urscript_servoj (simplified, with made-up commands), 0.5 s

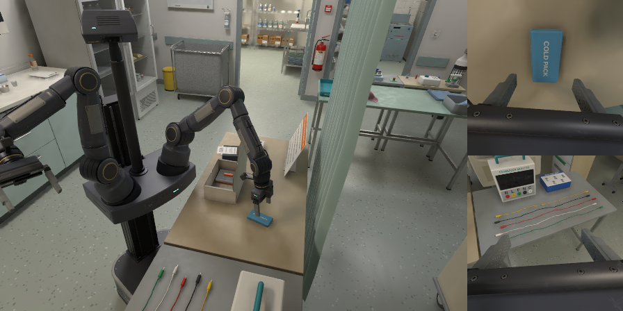R joints 73 -28 -13 117 52 77 68, 235 -446 1227, 85 3 -53, 11 -99 12, 110. L joints 5 44 1 90 -35 43 27, 544 255 906, 11 5 -99, -12 99 4, 86. Torso joints 563. Base. Camera 1036 -528 1771, -55 64 -55, 75 66 3
right: servoj([1.2684, -0.4966, -0.2236, 2.0357, 0.9108, 1.3360, 1.1827])
right: rq_move(0)
left: servoj([0.0862, 0.7647, 0.0162, 1.5688, -0.6063, 0.7510, 0.4631])
left: rq_move(55)
set_torso([0.563])
set_base([0.000, 0.000, 0.0000])

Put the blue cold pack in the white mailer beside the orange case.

left: servoj([0.0983, 0.7861, -0.0172, 1.6171, -0.6189, 0.6151, 0.5359])
set_base([0.000, 0.000, 0.0001])
